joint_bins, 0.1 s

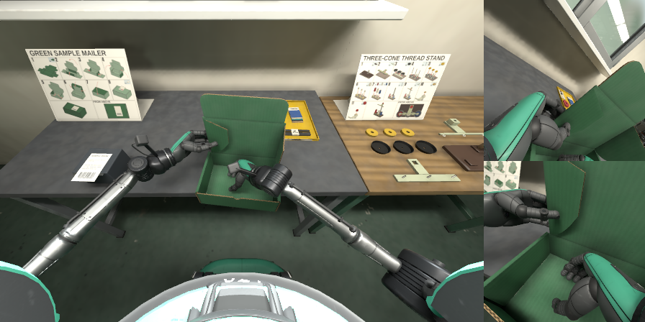R joints 19 28 -48 118 16 -60 66, 409 37 810, -6 51 -86, 100 4 -4, 44, tips 15 17 124, 21 76 125, 4 76 125, -13 78 122, -27 79 109. L joints 8 42 -22 106 117 -25 5, 485 88 922, 3 -99 -14, -100 -3 -2, 2, tips 16 -44 120, 21 -60 124, 4 -62 123, -12 -63 122, -27 -64 110. Torso joints 260. Base. Head 0 47. Camera 123 1 1305, 60 0 -80, 0 -100 0

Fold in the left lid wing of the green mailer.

128 128 128 128 128 128 128 115 128 128 128 128 128 128 128 128 128 129 127 128 128 128 128 128 128 128 128 128 128 128 0 128 128 128 128 128 128 128 128 128 128 127 128 128 128 128 128 128 128 128 128 128
